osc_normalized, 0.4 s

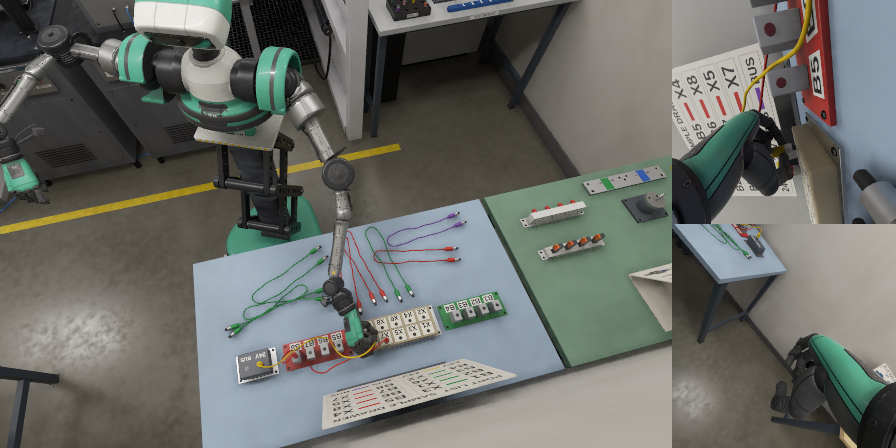R 384 -506 1080, 7 -6 -100, 77 64 1, 14, tips 17 26 106, 17 67 108, 6 43 74, -10 40 66, -21 39 59. L 603 594 898, 13 88 -46, -99 9 -12, 2, tips 15 -34 106, 19 -57 109, 7 -45 62, -10 -44 56, -22 -41 51. Base. Camera 801 542 2021, -46 -12 -88, -20 98 -3

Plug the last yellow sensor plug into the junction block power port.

[0.000, 0.000, 0.000, 0.000, 0.000, 0.000, 0.71, 0.000, 0.000, 0.000, 0.000, 0.000, 0.000, 0.000, 0.000, 0.000, 0.000, 0.000, 0.000, 0.000, 0.000, 0.000, 0.001, -0.015, 0.022, 0.000, 0.000, 0.000, 1.00, 0.007, -0.046, -0.036, 0.012, 0.040, -0.040, 0.000, 0.001, 0.006, 0.000, 0.000, 0.000, 0.000, 0.000, 0.000, 0.000, 0.000, 0.000]
